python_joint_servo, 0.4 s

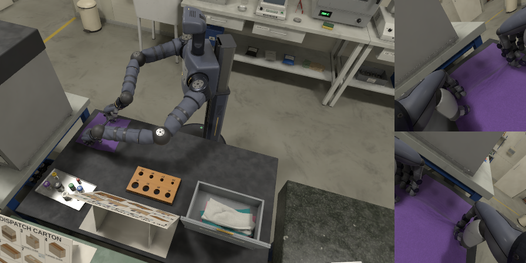R joints 83 -9 -97 69 -135 86 -70, 590 132 815, 10 11 -99, 91 -41 4, 2, tips 15 31 122, 20 41 122, 4 57 124, -12 49 121, -28 52 109. L joints 71 45 -71 65 98 -54 -24, 672 270 816, -4 -14 -99, -81 59 -5, 21, tips 15 -15 124, 21 -50 125, 4 -52 125, -13 -47 122, -28 -49 109. Torso joints 588. Base. Camera 332 1229 2005, -16 -61 -77, -98 18 6
right.servo_j([1.443, -0.151, -1.690, 1.206, -2.357, 1.500, -1.223])
right.gripper.move(0.002)
right.move_thumb(0.015, 0.031, 0.122)
right.move_index(0.020, 0.041, 0.122)
right.move_middle(0.004, 0.057, 0.124)
right.move_ring(-0.012, 0.049, 0.121)
right.move_little(-0.028, 0.052, 0.109)
left.servo_j([1.236, 0.789, -1.243, 1.135, 1.708, -0.943, -0.410])
left.gripper.move(0.021)
left.move_thumb(0.015, -0.015, 0.124)
left.move_index(0.021, -0.050, 0.125)
left.move_middle(0.004, -0.052, 0.125)
left.move_ring(-0.013, -0.047, 0.122)
left.move_little(-0.028, -0.049, 0.109)
torso.move(0.588)
base.move(0.000, 0.000, 0.000)

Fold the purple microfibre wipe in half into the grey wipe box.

right.servo_j([1.438, -0.155, -1.693, 1.198, -2.357, 1.496, -1.223])
right.gripper.move(0.000)
right.move_thumb(0.020, 0.071, 0.103)
right.move_index(0.018, 0.024, 0.111)
right.move_middle(0.005, 0.041, 0.119)
right.move_ring(-0.011, 0.044, 0.119)
right.move_little(-0.028, 0.050, 0.109)
left.servo_j([1.231, 0.786, -1.244, 1.126, 1.711, -0.944, -0.416])
left.gripper.move(0.000)
left.move_thumb(0.020, -0.068, 0.103)
left.move_index(0.018, -0.025, 0.112)
left.move_middle(0.005, -0.035, 0.118)
left.move_ring(-0.012, -0.048, 0.122)
left.move_little(-0.027, -0.050, 0.109)
